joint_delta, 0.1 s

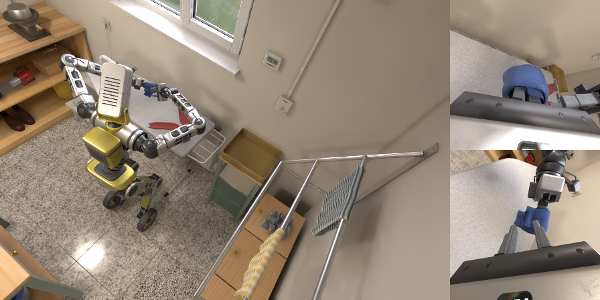R joints 98 30 -89 102 -68 38 -87, 445 88 1031, 11 83 -54, 40 46 79, 33. L joints -39 125 29 119 165 0 165, 505 155 998, 63 -64 -44, -31 -72 62, 4. Torso joints 329. Base. Camera -514 -780 2195, 58 16 -80, 48 -86 18

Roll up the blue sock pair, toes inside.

R501509505505505507497500 L500500500500500500500496 B500500500
